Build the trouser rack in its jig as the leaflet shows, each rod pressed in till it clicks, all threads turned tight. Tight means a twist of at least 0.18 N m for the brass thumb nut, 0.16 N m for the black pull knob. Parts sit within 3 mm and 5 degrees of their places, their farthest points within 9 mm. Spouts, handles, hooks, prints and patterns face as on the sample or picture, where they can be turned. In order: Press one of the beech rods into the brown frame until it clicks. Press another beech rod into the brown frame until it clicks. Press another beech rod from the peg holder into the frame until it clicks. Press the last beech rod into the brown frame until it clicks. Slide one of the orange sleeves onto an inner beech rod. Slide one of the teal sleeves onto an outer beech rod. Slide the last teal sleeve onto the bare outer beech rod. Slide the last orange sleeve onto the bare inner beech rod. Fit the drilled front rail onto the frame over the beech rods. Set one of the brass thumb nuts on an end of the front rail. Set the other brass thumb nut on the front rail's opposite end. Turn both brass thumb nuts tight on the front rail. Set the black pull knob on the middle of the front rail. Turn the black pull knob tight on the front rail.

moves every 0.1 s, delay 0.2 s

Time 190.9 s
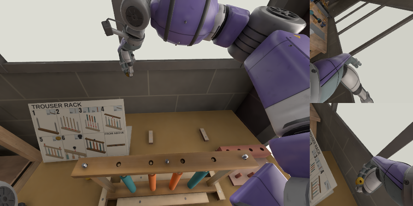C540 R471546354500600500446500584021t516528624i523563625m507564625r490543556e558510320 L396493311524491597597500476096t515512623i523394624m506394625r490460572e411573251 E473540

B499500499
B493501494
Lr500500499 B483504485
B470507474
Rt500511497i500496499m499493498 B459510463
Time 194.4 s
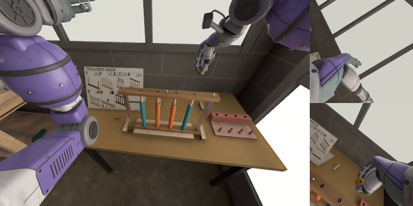C542 R562545341500600500516500599020t516528624i524563625m507564625r490543556e603509257 L478492359583491555556500417096t515512623i523394624m506394625r490460566e449572305 E516543

E564504
hold
hold
hold
hold
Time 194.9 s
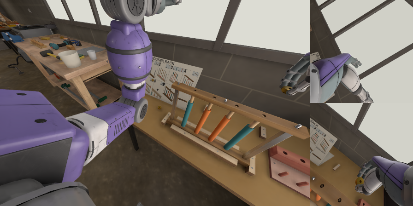C544 R596544312500600500550500587020t516528624i524563625m507564625r490543556e606509219 L524491358597491523523500403096t515512623i523394624m506394625r490460566e478572317 E536544

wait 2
L499507501501501503500t500498500i500505501m500502500
L497515503501502506500t500493501i500510501m500507500
L495525505502503509500t500488501i500514501m500512500
L495532507502505511500t500486501i501512500m500512500
L494538508503506514500t500488500i501511500m500512500
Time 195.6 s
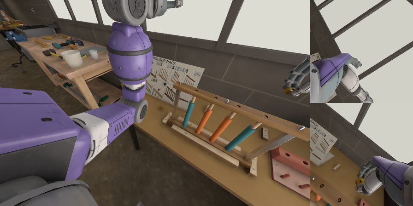C544 R597544311500600500550500586020t516528624i524563625m507564625r490543556e606509218 L524495359598496520520502402092t515507624i523403626m506399625r490460566e474574317 E537544

L493541509503506517500t500489500i500511500m500512500
L493543509504507518500t500488500i500510500m500512500
L494543508504507517500t500494500i500504500m500506500
L494543508504507518500t500496500i500503500m500505500
L494541508503507518500t500497500m500504500
